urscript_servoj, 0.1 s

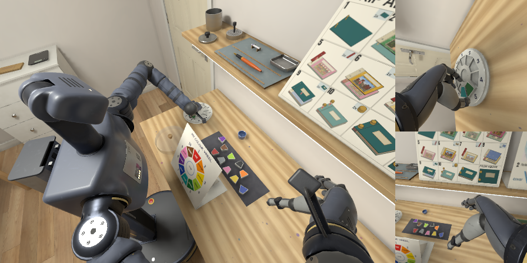R joints 86 55 -35 91 -84 93 -138, 526 -256 526, -8 57 -82, 99 15 0, 96, tips 15 -12 123, 21 106 124, 4 106 125, -13 107 122, -28 104 102. L joints 83 73 -121 114 33 -86 90, 390 493 53, -34 37 -87, -75 -66 2, 30, tips 15 -16 124, 16 -77 125, 7 -44 70, -10 -41 61, -22 -40 55. Torso joints 710. Camera 331 -354 915, 5 63 -78, 98 -20 -10
servoj([1.5036, 0.9514, -0.6106, 1.5919, -1.4605, 1.6265, -2.4042]) # right
rq_move(0) # right
set_thumb([0.015, -0.012, 0.123]) # right
set_index([0.021, 0.106, 0.124]) # right
set_middle([0.004, 0.106, 0.125]) # right
set_ring([-0.013, 0.107, 0.122]) # right
set_little([-0.028, 0.104, 0.102]) # right
servoj([1.4491, 1.2780, -2.1137, 1.9815, 0.5805, -1.5002, 1.5725]) # left
rq_move(175) # left
set_thumb([0.015, -0.016, 0.124]) # left
set_index([0.016, -0.077, 0.125]) # left
set_middle([0.007, -0.044, 0.070]) # left
set_ring([-0.010, -0.041, 0.061]) # left
set_little([-0.022, -0.040, 0.055]) # left
set_torso([0.710])

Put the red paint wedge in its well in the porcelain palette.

servoj([1.5029, 0.9506, -0.6113, 1.5882, -1.4613, 1.6261, -2.4071]) # right
servoj([1.4704, 1.1859, -2.0072, 1.9413, 0.8303, -1.6524, 1.6939]) # left
rq_move(174) # left
set_thumb([0.015, -0.015, 0.124]) # left
set_index([0.016, -0.078, 0.125]) # left
set_middle([0.007, -0.044, 0.073]) # left
set_ring([-0.010, -0.041, 0.064]) # left
set_little([-0.021, -0.040, 0.058]) # left
